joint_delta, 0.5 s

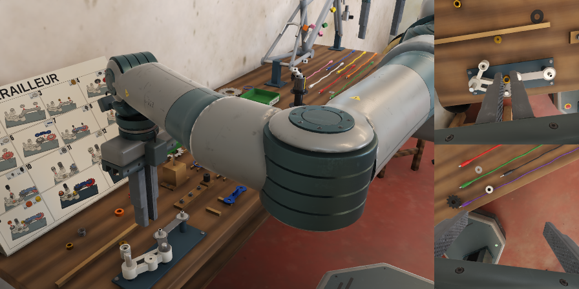R joints 112 95 -83 130 -72 113 -107, 326 -500 1009, 0 0 -100, -56 -83 0, 128. L joints 104 90 -103 112 90 -90 22, 430 576 868, 1 1 -100, 0 -100 -1, 12. Torso joints 609. Base. Camera -7 1002 1323, 49 -74 -46, -83 -55 0

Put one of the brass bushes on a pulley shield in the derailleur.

L481513494536494519523496 B500500500
